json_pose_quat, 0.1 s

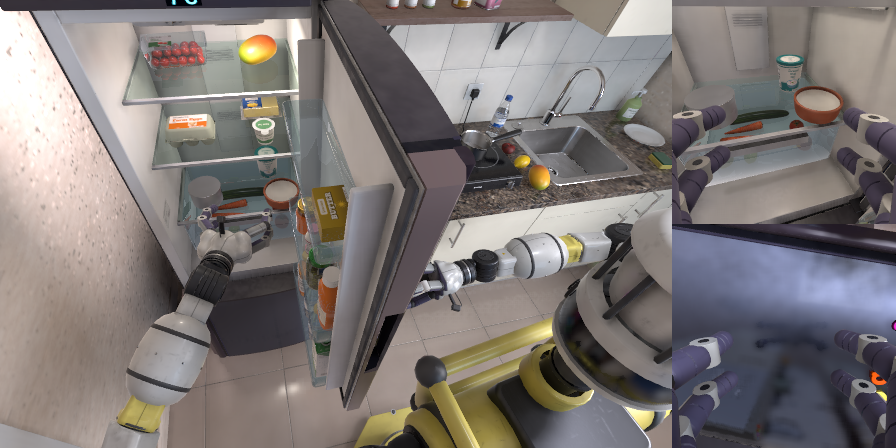R 470 63 36, 4 99 -10, -18 10 98, 129, tips 29 -78 235, 29 77 235, -29 78 235, -29 -78 235. L 838 468 130, 88 -35 -33, -37 -93 0, 150, tips 29 88 234, 29 -88 235, -29 -88 235, -29 88 235. Camera 35 468 1023, 59 -26 -76, -33 -94 6
{"right": {"position": [0.470, 0.063, 0.036], "rotation": [0.073, -0.053, 0.738, 0.668], "gripper": 0.129, "thumb": [0.029, -0.078, 0.235], "index": [0.029, 0.077, 0.235], "middle": [-0.029, 0.078, 0.235], "ring": [-0.029, -0.078, 0.235]}, "left": {"position": [0.838, 0.468, 0.130], "rotation": [0.107, 0.802, -0.153, 0.568], "gripper": 0.150, "thumb": [0.029, 0.088, 0.234], "index": [0.029, -0.088, 0.235], "middle": [-0.029, -0.088, 0.235], "ring": [-0.029, 0.088, 0.235]}}

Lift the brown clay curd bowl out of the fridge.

{"right": {"gripper": 0.130, "index": [0.029, 0.078, 0.235]}, "left": {"position": [0.849, 0.462, 0.125], "rotation": [0.126, 0.805, -0.171, 0.555], "index": [0.029, -0.088, 0.234], "middle": [-0.029, -0.088, 0.234], "ring": [-0.029, 0.088, 0.234]}}
